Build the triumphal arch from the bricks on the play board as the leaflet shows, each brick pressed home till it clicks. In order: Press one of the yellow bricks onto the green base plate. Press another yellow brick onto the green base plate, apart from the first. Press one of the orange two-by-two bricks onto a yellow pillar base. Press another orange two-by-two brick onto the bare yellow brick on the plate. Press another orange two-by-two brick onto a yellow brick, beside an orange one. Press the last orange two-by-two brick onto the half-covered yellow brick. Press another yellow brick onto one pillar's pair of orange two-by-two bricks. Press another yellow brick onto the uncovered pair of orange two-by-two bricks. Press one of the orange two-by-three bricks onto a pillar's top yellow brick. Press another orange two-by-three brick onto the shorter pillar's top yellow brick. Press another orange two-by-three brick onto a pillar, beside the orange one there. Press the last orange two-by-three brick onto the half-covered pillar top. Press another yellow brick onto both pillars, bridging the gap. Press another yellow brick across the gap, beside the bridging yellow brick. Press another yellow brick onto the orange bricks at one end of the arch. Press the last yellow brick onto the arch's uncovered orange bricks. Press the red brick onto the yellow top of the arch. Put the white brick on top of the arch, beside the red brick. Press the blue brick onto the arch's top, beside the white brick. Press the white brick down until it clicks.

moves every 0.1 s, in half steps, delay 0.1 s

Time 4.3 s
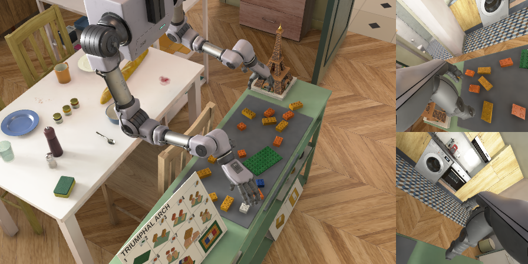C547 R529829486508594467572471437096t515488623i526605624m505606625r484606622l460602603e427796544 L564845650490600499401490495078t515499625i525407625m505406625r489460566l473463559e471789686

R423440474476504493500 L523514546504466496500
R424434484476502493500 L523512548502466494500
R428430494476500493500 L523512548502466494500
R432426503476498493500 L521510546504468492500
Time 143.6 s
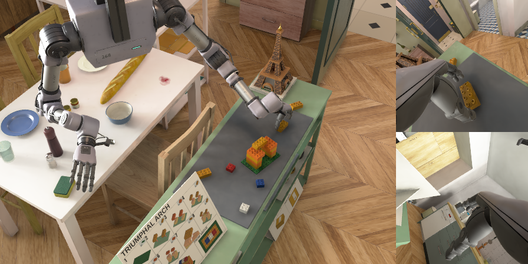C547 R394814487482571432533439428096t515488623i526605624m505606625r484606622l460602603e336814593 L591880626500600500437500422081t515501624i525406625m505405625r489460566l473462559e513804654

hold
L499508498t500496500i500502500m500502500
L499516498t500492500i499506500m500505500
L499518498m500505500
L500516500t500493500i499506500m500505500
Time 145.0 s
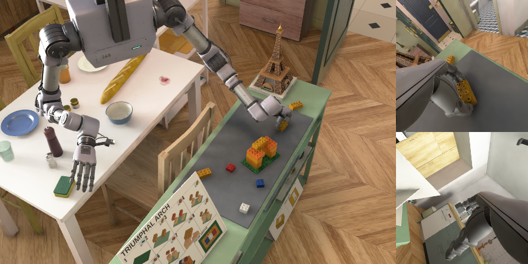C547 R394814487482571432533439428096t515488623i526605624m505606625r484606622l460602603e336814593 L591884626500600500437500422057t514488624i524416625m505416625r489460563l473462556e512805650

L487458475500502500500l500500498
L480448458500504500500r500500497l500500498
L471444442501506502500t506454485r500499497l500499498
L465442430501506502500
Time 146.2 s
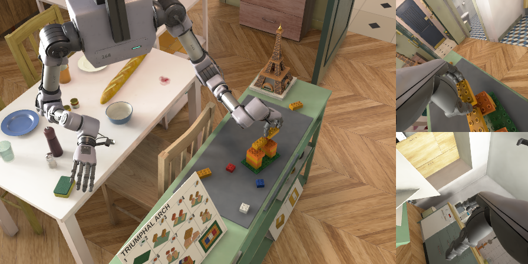C547 R394814487482571432533439428096t515488623i526605624m505606625r484606622l460602603e336814593 L571855587500600500429500430057t514488624i524416625m505416625r488458556l472460551e503812636

L469502439500506500500
L478510455
L485514472500502500500
L494512487
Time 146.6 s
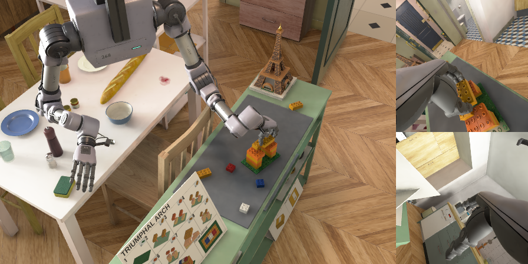C547 R393814487482571432533439428096t515488623i526605624m505606625r484606622l460602603e336814593 L565856575500600500426500433057t514488624i524416625m505416625r488458556l472460551e496814623

L498508497
L500504500
hold
hold
hold
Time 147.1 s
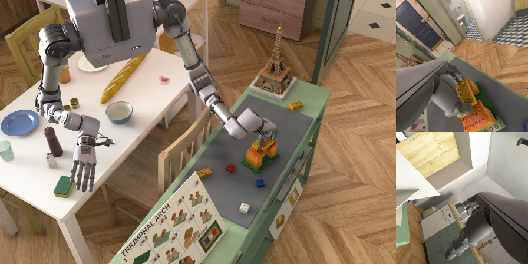C547 R394814487482571432533439428096t515488623i526605624m505606625r484606622l460602603e336814593 L564857574500600500426500433057t514488624i524416625m505416625r488458556l472460551e495814622

L500504500497498500500
L499510498496498501500
L499516498497498500500
L499520498
L500520500
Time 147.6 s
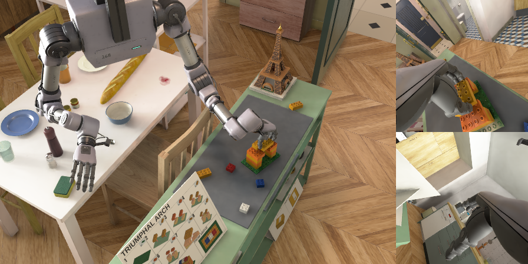C547 R394814487482571432533439428096t515488623i526605624m505606625r484606622l460602603e336814593 L564859574500600498427499432057t514488624i524416625m505416625r488458556l472460551e494814622

L498516501
L498512501
L497508502
L500504503
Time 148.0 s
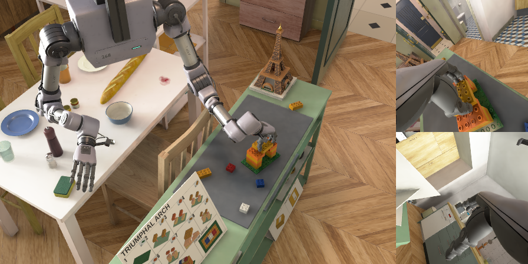C547 R394814487482571432533439428096t515488623i526605624m505606625r484606622l460602603e336814593 L564863574500600498427499432057t514488624i524416625m505415625r488458556l472460551e494814622

L501504504
L500504503
L496504501
L494504499t507454485r500499500l500499500
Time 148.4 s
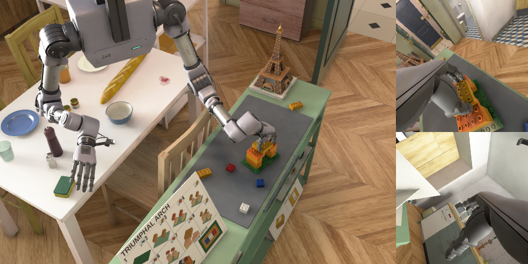C547 R394814487482571432533439428096t515488623i526605624m505606625r484606622l460602603e336814593 L564863574501600498427499432057t514488624i524416625m505416625r488458556l472460551e494814622

L493504497
L499502498
L502504499
L500506500500500503500
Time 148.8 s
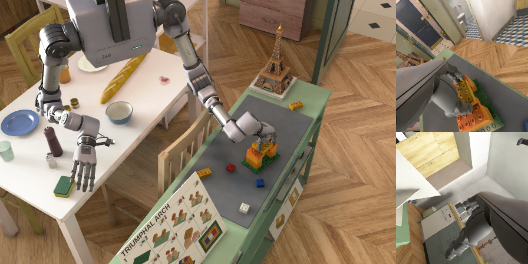C547 R394814487482571432533439428096t515488623i526605624m505606625r484606622l460602603e336814593 L563863574500600498427499432057t514488624i524416625m505416625r488457556l472459551e493814622

L498512501
L494518502500500503500
L492524503
L491528501500500503500
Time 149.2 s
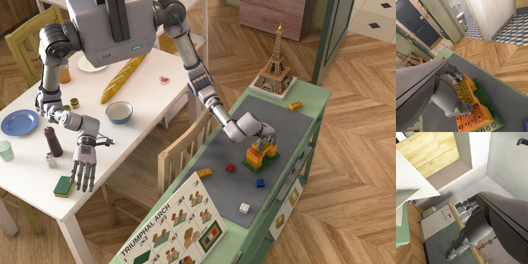C547 R394814487482571432533439428096t515488623i526605624m505606625r484606622l460602603e336814593 L563864574500600498427498432057t515488624i524416625m505416625r488457556l472459551e493814622

L490532503t505454485i498525496
L490532503
L488532504501500504500
L487530502
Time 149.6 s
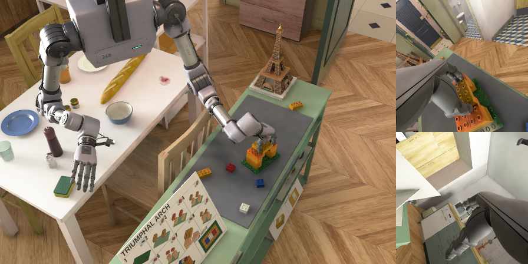C547 R394814487482571432532439428096t515488623i526605624m505606625r484606622l460602603e336814593 L564864574500600498427499432057t514489624i524417625m505417624r488457556l472459551e493814622

hold
L490528503t504464491i499518498m500517497
L494516502500500503500t501487499i500506500m500506500
L498502501500500500500t500501500i500499500m500500501
L500500500m500499500
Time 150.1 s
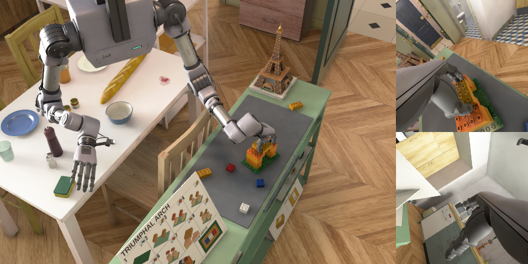C547 R394814487482571432532439428096t515488623i526605624m505606625r484606622l460602603e336814593 L564864574500600498427499432059t514489624i524416625m505416624r488457556l472459551e493814622

L500500500i500499500
L500498500t500499500
L500496500t500502500i500497500m500498500
L500490500t501506500i501494500m500493500r500501503l500501502
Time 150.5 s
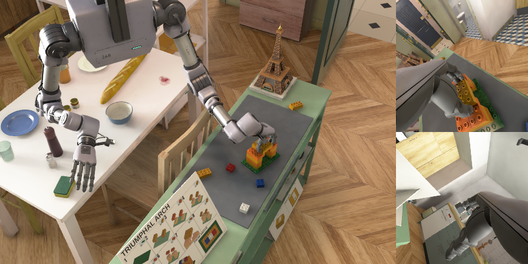C547 R394814487482571432533439428096t515488623i526605624m505606625r484606622l460602603e336814593 L564864574500600498427499432062t514491624i524414625m505414624r488457556l472459551e494814622

L501482502t501510500i501491500m500489501r500501505l501502505
L509472513500502500500t501509500i501490500m500488501r500501505l501502506
L515464528i501494500m500494500r500501505l500502505
L528468549500504500500t500501500i500499500m500499500r500501505l500501504
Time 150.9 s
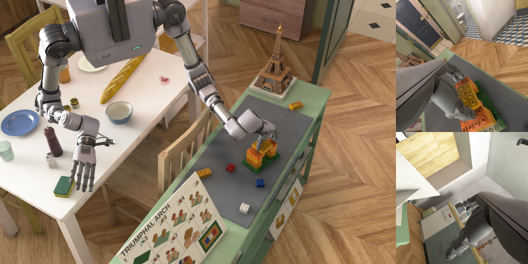C547 R394814487482571432533439428096t515488623i526605624m505606625r484606622l460602603e336814593 L565858577500600498426499432084t515502624i525403625m505402625r488459562l473462557e496814625

L538480567500506500500i500502500m500502500r500501504
L545490581500506500500i500503500m500502500
L549500586500506500500m500503500
L549508590502508499500
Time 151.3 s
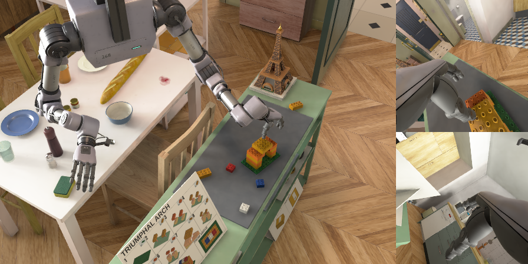C547 R394814487482571432533439428096t515488623i526605624m505606625r484606622l460602603e335814593 L573856591500600498424499435082t515501624i525405625m505404625r489459565l473462559e502812638

L549516590502508499500
L551522592500508500500
L552524591500506500500
L550526587500506500500
